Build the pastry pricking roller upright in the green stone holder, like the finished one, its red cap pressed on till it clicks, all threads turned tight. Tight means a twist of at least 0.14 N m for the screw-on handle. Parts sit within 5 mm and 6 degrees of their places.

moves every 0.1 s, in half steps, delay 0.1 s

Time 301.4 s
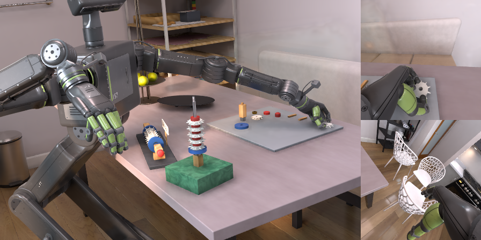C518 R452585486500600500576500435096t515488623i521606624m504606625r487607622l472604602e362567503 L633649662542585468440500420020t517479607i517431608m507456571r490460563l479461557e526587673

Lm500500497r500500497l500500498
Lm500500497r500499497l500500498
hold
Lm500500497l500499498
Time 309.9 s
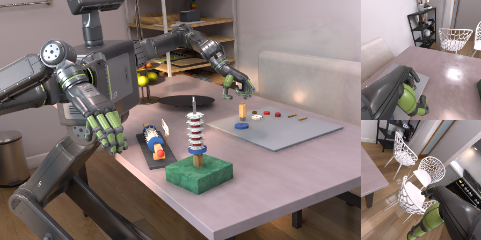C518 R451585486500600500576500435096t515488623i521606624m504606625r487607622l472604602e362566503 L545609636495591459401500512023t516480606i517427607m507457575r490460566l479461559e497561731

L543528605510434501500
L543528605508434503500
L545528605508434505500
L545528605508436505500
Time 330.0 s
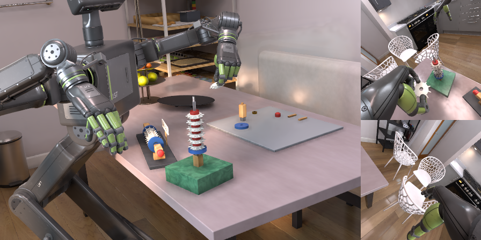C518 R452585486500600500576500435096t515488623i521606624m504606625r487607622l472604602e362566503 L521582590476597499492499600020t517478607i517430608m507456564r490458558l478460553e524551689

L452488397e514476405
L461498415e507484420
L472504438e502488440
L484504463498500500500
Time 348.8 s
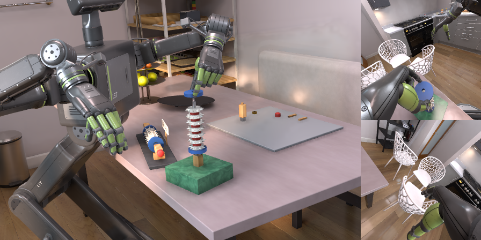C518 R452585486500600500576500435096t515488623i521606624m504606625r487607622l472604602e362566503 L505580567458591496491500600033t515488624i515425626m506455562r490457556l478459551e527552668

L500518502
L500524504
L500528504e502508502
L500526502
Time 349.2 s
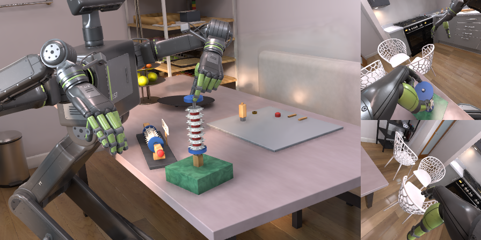C518 R452585486500600500576500436096t515488623i521606624m504606625r487607622l472604602e362566503 L505584568458591496491500600033t515488624i515425626m506455562r490457556l478459551e527554669

L500524502t500493500i501508499
L500516502t500498500i500503500
L500506502t500501500i500499500
Lt500503500i500497500
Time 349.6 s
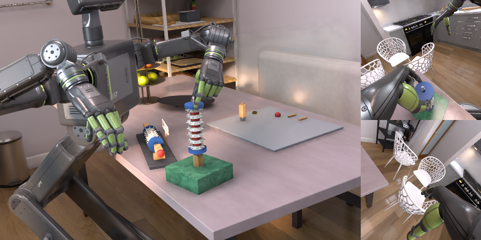C518 R452585486500600500576500435096t515488623i521606624m504606625r487607622l472604602e362566503 L505589567458591496492500600034t515489625i515424626m506455562r490457556l478459551e528556669

Lt500505500i500495500
Lt500508500i500488500m500501505r500502504l500501502
Lt500503500i500491500m500502507r500501504l500502505
Lm500502507r500502507l500501504
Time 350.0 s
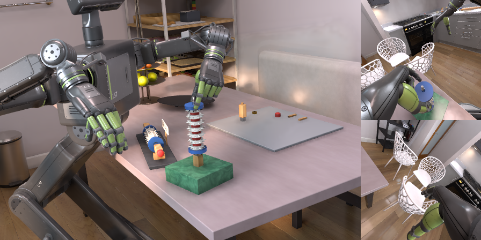C518 R452585486500600500576500435096t515488623i521606624m504606625r487607622l472604602e362566503 L505589567458591496492500600046t515495625i515413626m506456567r490459559l478460553e528556669

Lt500501500i500497500m500500506
L500492502m500500505r500500503l500500502
L506484502r500500502
L522474505r500500502
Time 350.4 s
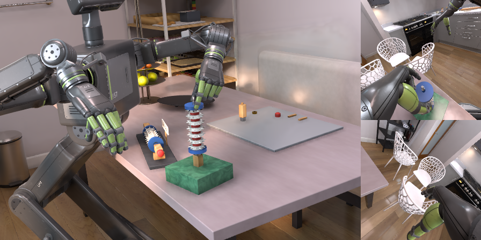C518 R452585486500600500576500435096t515488623i521606624m504606625r487607622l472604602e362566503 L505587567458591496491500600048t515496625i515411626m506457574r490459564l478460557e528556669

L542470507l501500502
L560472508r500500502
L564480508t500499500
L546488507l500500501
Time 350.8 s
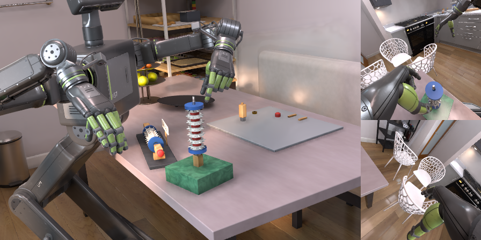C518 R452585486500600500576500435096t515488623i521606624m504606625r487607622l472604602e362566503 L516582569458591496491500600048t515496625i515410626m506457574r490459566l479460559e528556668

L524492504l500501501
L508496503
hold
hold
hold
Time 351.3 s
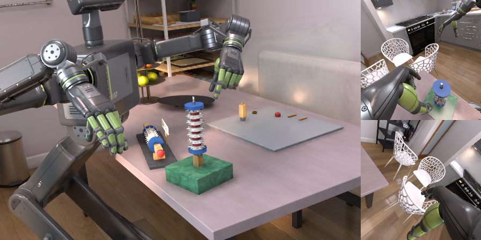C518 R452585486500600500576500435096t515488623i521606624m504606625r487607622l472604602e362566503 L519581569458591496492500600047t515496625i515410626m506457574r490459566l479461560e528556668

hold
Lt500503500i500497500
Lt500508500i500491500
Lt500513499i500487498
Lt500513499i501488498
hold
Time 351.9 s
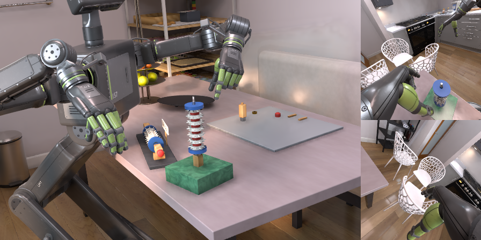C518 R452585486500600500576500435096t515488623i521606624m504606625r487607622l472604602e362566503 L519581569458591496492500600066t515508624i515397624m506457574r490459566l479461560e528556668

Lt500504499i500497499
hold
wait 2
L501498510t500485501i500515501e500494502
L507498520500498500500t500483499i500518497e499492516
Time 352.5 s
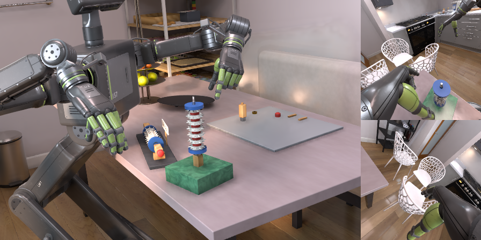C518 R452585486500600500576500435096t515488623i521606624m504606625r487607622l472604602e362566503 L519581569458591496492500600071t515512623i515395623m506457574r490459566l479461560e528556668

L515498549500492500500t500485496i500516494
L523498580500482500500t500489489i501514483
L531498612500472500500t500489485i501511487
L538498631500464500500t501488487i501510491e468500632
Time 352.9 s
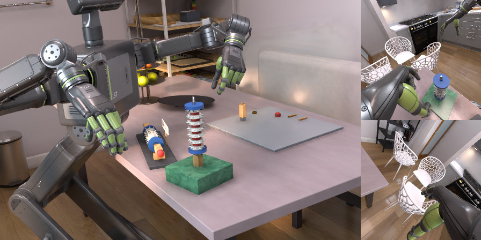C518 R452585486500600500576500436096t515488623i521606624m504606625r487607622l472604602e362566503 L523581578458591494485500599040t516492619i515418616m506457574r490459566l479461560e527556678

L539502637500460500500t501488493e451498637
L539508637500460500500t500498498i500501499r500500499
L537516637502460500500t500497499i500503500
L539522637502460500500
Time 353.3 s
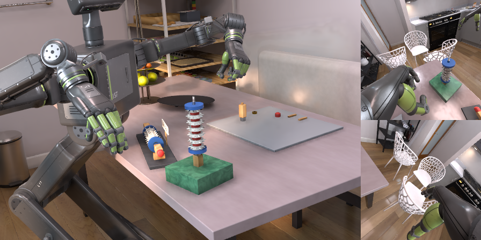C518 R452585486500600500576500436096t515488623i521606624m504606625r487607622l472604602e362566503 L531582606462591481458501591022t516479607i517427607m506457574r490459566l479461560e518557707

L539528637502460500500
L539532635500460500500t500498500
L540534633500460500500t500499500i500503499
L540536633502462500500i500501500
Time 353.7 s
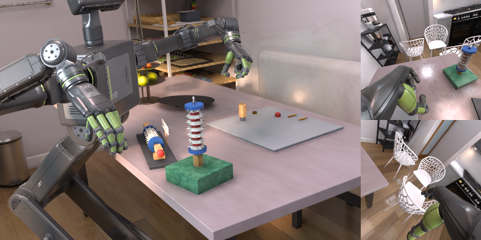C518 R452585486500600500576500435096t515488623i521606624m504606625r487607622l472604602e362566503 L541589638470591470430501571019t516477606i517430608m506457574r490460566l479461560e495564733

L540536633502462500500t500499500i500502500
L540536631502460500500i500499500
L540536631500458500500i500499500
L540536631500460500500t501500500
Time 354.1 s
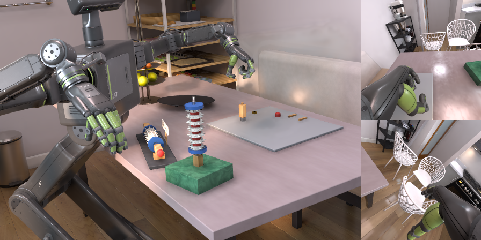C518 R451585486500600500576500435096t515488623i521606624m504606625r487607622l472604602e362566503 L549596662479591463414500551017t516476606i517431607m506457574r490460566l479461560e482566741

Re500500498 L540538631502460500500e447508517
Re500500498 L538540629502460500500e457510513
L538550625502460500500
L537562619500460500500
